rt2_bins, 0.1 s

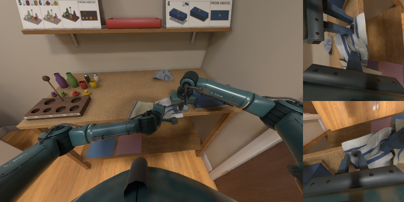R 497 -197 62, 18 0 -98, 1 100 0, 25. L 487 -108 60, 73 -44 -52, -45 27 -85, 0. Base. Head -6 41. Camera 113 -8 476, 75 -7 -66, -10 -100 0

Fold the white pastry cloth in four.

0 128 128 128 128 128 128 211 128 128 128 128 128 128 255 128 128 128 128 128
